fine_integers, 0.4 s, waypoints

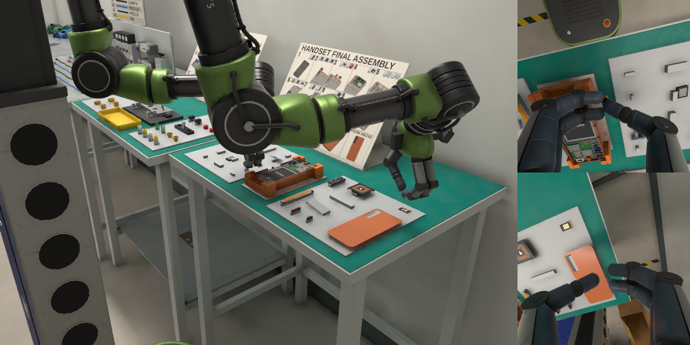R 483 -338 93, 0 0 -100, -26 -97 0, 10, tips 0 -14 129, 12 13 131, -12 13 131. L 388 58 43, 0 1 -100, 30 96 1, 0, tips 0 8 130, 12 -9 131, -12 -6 130. Base. Camera -229 -817 527, 54 73 -43, 80 -60 -2
48348,-33752,9294,31145,-4061,19,1027,0,-1422,12914,1152,1315,13082,-1151,1315,13082,38783,5823,4345,-4695,-31021,-106,0,0,814,12992,1151,-893,13139,-1151,-555,12951,0,0,0

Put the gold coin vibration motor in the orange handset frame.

48337,-33779,9285,31153,-4062,18,1016,0,-1428,12909,1151,1261,13098,-1152,1260,13098,39171,-1204,3605,-6895,-30635,11,0,0,547,12852,1152,-486,12941,-1152,-544,12956,2,0,1
